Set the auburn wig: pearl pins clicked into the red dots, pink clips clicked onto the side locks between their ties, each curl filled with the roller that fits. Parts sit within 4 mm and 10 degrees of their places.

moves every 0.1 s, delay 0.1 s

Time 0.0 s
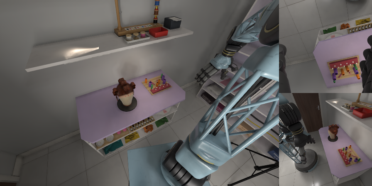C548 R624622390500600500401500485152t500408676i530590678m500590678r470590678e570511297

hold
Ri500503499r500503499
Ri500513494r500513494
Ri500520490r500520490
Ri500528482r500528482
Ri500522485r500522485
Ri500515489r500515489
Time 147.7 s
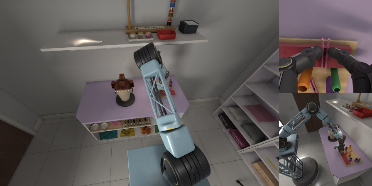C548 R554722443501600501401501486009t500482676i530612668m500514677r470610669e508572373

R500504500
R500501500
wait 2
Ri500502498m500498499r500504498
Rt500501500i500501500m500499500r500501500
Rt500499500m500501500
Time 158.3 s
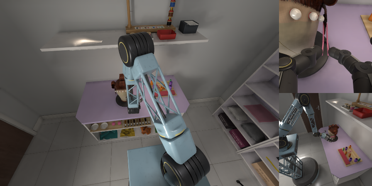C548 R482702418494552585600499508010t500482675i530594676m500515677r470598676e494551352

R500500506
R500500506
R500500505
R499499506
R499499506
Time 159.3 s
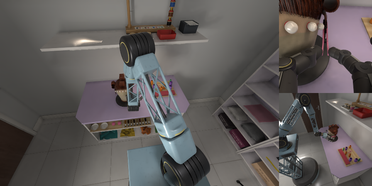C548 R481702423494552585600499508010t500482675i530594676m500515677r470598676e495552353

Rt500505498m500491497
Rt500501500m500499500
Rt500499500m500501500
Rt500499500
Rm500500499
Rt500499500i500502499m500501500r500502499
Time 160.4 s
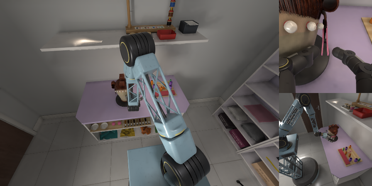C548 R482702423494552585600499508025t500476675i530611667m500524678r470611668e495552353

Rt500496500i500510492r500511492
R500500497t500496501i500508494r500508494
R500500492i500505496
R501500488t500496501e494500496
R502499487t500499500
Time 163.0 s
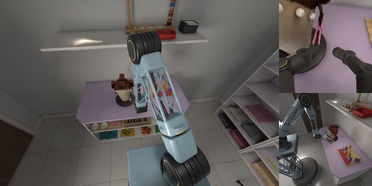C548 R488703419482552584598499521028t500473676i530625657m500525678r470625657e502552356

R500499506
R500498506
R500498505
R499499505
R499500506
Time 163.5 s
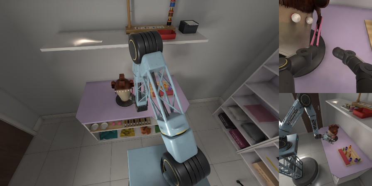C548 R489703422482552584598499522028t500473676i530625657m500525678r470625657e503551357

R500500506
R500499506
R499499506
R499500505
R500500505
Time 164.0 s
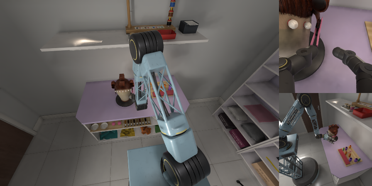C548 R488703425482552584598499522028t500473676i530625657m500525678r470625657e504551357

R500500506
R499499506
R499499505
R499499506e497501499
R499500508
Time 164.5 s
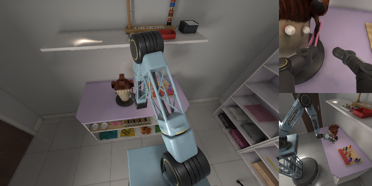C548 R488702427482552583598499522028t500474676i530625657m500525678r470625657e504551357

R498500509
R500500500500500500500
Rt500497502
Rt500497501
Rt500497501
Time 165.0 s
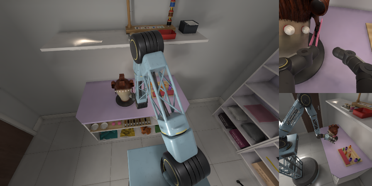C548 R488703428481552583597499523027t500475675i530625657m500525678r470625657e504551357

hold
Rt500496501
R499499500t500500501m500499500
R502494492499500500500t500499500
R508488487496499499500t500503499i500499501m500494498r500499501
R517485501493498498500t500508497i500495504m500488496r500496504
R525484524490497498500t500512496i500491507m500483494r500492507
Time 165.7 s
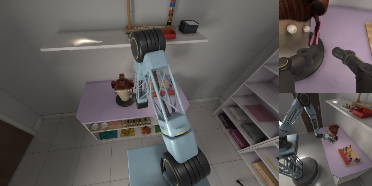C548 R490700425481555582597499523026t500474676i530625657m500523678r470624657e506548354

R530486541487497497500t500501501i500501499m500501502r500501499
R533487547485496496500t500499501i500504497m500503502r500503497
R530490542486496496500t500495503i500506495m500509504r500505495e538491500
R527493535489497497500r500504496e532497503
R525495530490498497500t500498501r500505496e536502507
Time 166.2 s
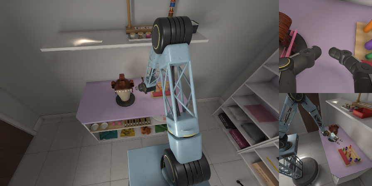C548 R504694443480572566596499529015t500479675i530624657m500517677r470621660e526538351

R525497528490498497500i500502498r500503497
R526498527491498497500i500503497r500504496
R525499526491499497500r500501499
R529501529490499497500r500501499
R536505534487498496500e547527519
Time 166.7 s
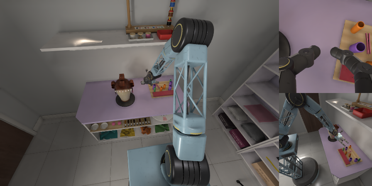C548 R518693458483584552595499532019t500477676i530622659m500520678r470624657e548542356

R541509538485498496500i500504496
R539514537485498496500
R539518535485498495500
R535521531486499495500
R530522528487499495500
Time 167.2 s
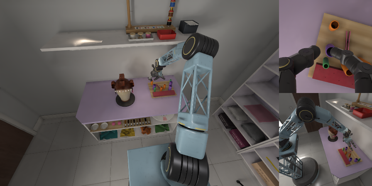C548 R539699477489596527593501536019t500477676i530622659m500520678r470624657e567561369

R526523525488499495500
R522526522489500496500
R517526517491500496500
R511524511493500496500
R505517506495500497500
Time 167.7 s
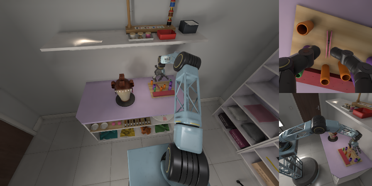C548 R553712489496600504593503536019t500477676i530622659m500520678r470624657e565590383

R502508502
R501501500
hold
hold
hold
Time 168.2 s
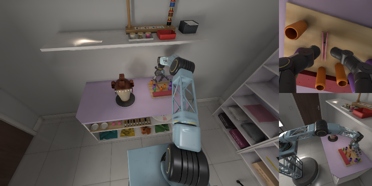C548 R555716490498600499593502536019t500477676i530622659m500520678r470624657e563598387

R499510500e504508501
R499520500e502514503
R499524500500501500500e500515504
R498518500
R499515499
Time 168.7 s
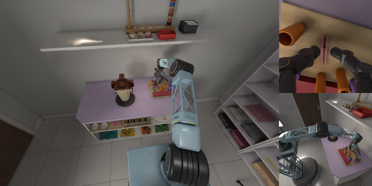C548 R554723490498600499593502536019t500477676i530622659m500520678r470624657e563603387

R500512500
R499507500
hold
R500500500
hold
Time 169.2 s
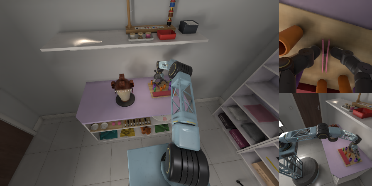C548 R554729490498600500593502536019t500477676i530622659m500520678r470624657e563606388

hold
R500501500
R500502500
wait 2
Rt500504500i500502498m500497500
Rt500505500m500496500
hold
Rt500501500m500499500
Rt500504499i500501499m500495499r500496504
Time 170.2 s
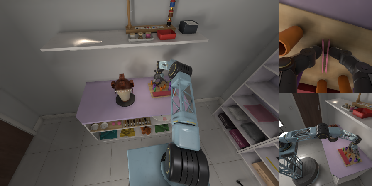C548 R554729491498600499593502536013t500481676i530621660m500517678r470624657e563607388

Ri500498501r500493506
Ri500497503r500493506
R501502500500500500500t500504499i500497502m500497499r500494505
Rm500497499r500494505
Ri500499500r500494504
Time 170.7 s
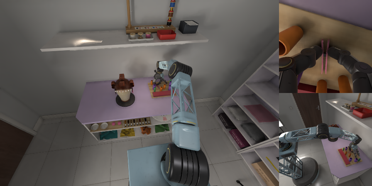C548 R554729491498600499593502536009t500482676i530616664m500514677r470617663e563607389

Ri500495503r500497502
Ri500494504r500500499
Ri500493504m500496499r500498501
R500500500r500496503
R500496500
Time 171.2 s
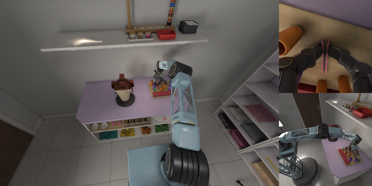C548 R554729491498600499593502536009t500482676i530609668m500514678r470612667e563607388

R500492500
R500490500
R500489499500499500500r500500499
R500486500500498500500
R500482498501493500500
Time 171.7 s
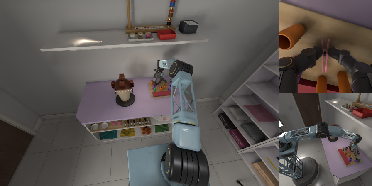C548 R554725490498600499593502537009t500482676i530607669m500514678r470609669e563604388

R500482495502485499500r500499501
R500483491503479498500
R500483486503476498500
R501484483503475498500
R500485482503475498500e515472486
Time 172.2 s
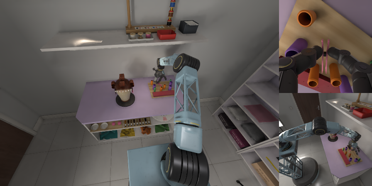C548 R554715486500600504575497566009t500482676i530607669m500514678r470608670e566591384

R500487481502475498500
R500488480502475497500
R500489479502475497500
R499489479502475497500
R501490479501475496500
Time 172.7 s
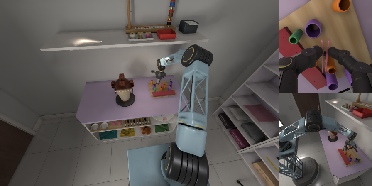C548 R554708475502600510536490593009t500482676i530607669m500514678r470608670e573576376

R499490479501475496500e512482487
R499491478500475497500
R500492477500475497500
R500492477500475496500
R498492477499475496500
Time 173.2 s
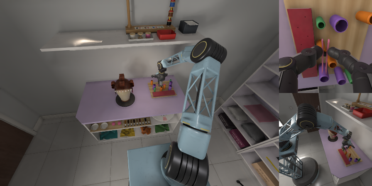C548 R553704463503599513488487598009t500482676i530607669m500514678r470608670e579565368

R500492477498475496500
R499493477498475496500
R498494476498475496500e513490487
R497495476498475497500
R499499477497475497500
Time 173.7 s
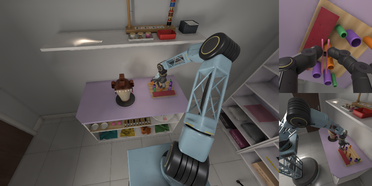C548 R553700450505599513442492581009t500482676i530607669m500514678r470608670e584557361

R497504478496475497500
R497512484496475497500
R501520493496476498500
R503525500496475499500e517526511
R503526503496475499500e517530512
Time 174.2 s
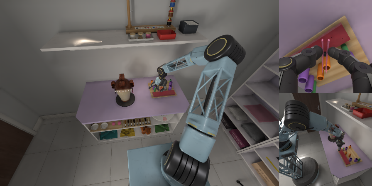C548 R552706442504600509411500545009t500482676i530607669m500514678r470608670e590559359

R503526503496475499500e515530512
R502525503496475499500e513530511
R502524502497477499500e511527510
R501520501497481500500
R501515500498485500500
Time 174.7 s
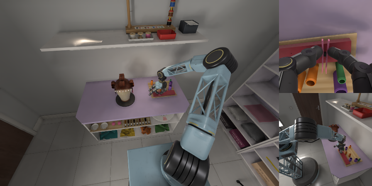C548 R553719443503600503400503501009t500482676i530607669m500514678r470608670e598575365

R500512501499489500500
R500508500499493500500
hold
R500500500m500495498
hold
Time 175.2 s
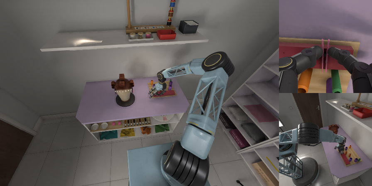C548 R553724443502600500401502486009t500482676i530607669m500514678r470608670e600582367

hold
Rt500502500m500498499
Rt500501500m500501500
R500499500t500499500
Rm500501500
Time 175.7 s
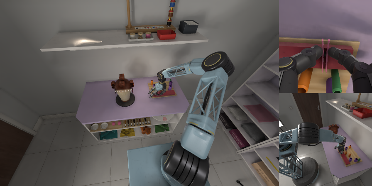C548 R553724444502600501401502486010t500482676i530607669m500515678r470608670e600582367

Rt500498500m500501500
hold
Rt500495500i500503498m500505500r500503498
Rt500493500i500509494m500508500r500510493
Ri500511493r500513491
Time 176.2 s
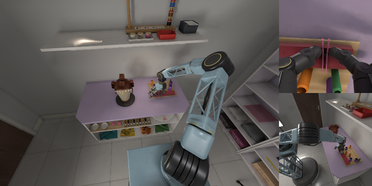C548 R553724444502600501401502486016t500479676i530609668m500518678r470609669e600581367

Ri500510494r500512491
Ri500508494r500508493
Ri500506495m500501500r500504496
R499497499t500499500r500505496
R496492497i500505496r500505496
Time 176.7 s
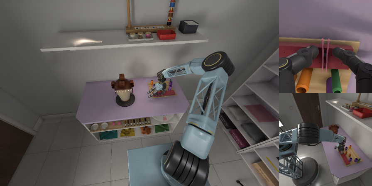C548 R553724444502600501401502486027t500474676i530620661m500524678r470620661e600581367

R494488495502499501500
R494489494505497503500
R498493494510496506500
R501496493515495509500e522485477
R504498493518495510500r500502498e522484475
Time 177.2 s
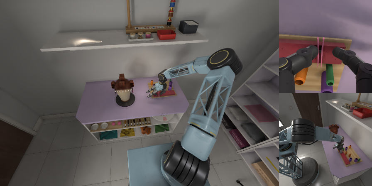C548 R551719441496599511402498482028t500473676i530625657m500524678r470623658e602575363

R505500494518496509500e514483479
R506502496517497509500e502482486
R505502496512498507500e499487492
R502502496508498504500e501494495
R501504495506499503500e513506494
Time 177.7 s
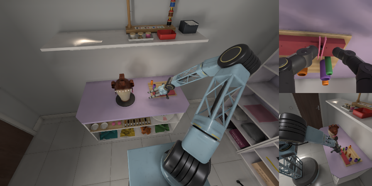C548 R554719439481591538404490475028t500473676i530625657m500524678r470623659e607566354

R502503496506500503500e529517489
R504501498506500503500e540526485
R503502499506499503500e544532482
R502502498507500503500e544538480
R502503497509501502500
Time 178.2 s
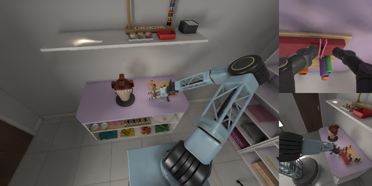C548 R554721438476585547405488472028t500473676i530625657m500524678r470623659e622576348

R503503497510502502500
R502504497511503502500
R502504497511503502500
R501505497511504501500
R499507497512505499500
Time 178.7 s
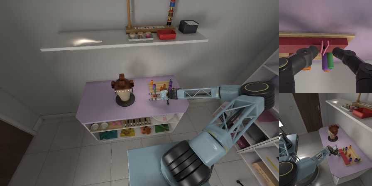C548 R555722437476574563404490475028t500473676i530625657m500524678r470623659e645603334

R498508498512506498500
R497505499510505498500
R499504499506503498500
R498503499504502499500e504529492
R498503500503502499500e506539487
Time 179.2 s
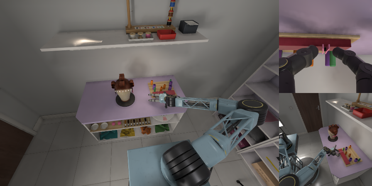C548 R555724437484564575402497482028t500473676i530625657m500524678r470623659e653629327

R499503501503502499500e505554481
R500502501503502499500e504562475
R501501500503501499500e500553478
R501500500502501499500e500527488
R500500500e500509496
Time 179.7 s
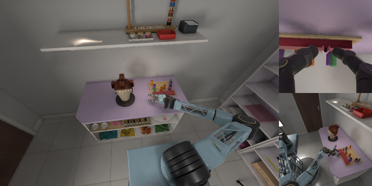C548 R555725437487560579401500484028t500473676i530625657m500524678r470623659e654655317

hold
hold
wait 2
R499500500
hold
hold
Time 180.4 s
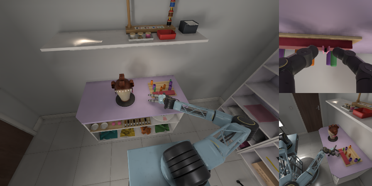C548 R554725437488560579401500485028t500473676i530625657m500524678r470623659e654657316

hold
R499503501t500504500m500497500r500502498e500508497
R498505501t500506500m500495500e498514497
R499504501e498510498
Rt500506500m500495500e500503499
Rt500506500m500495500
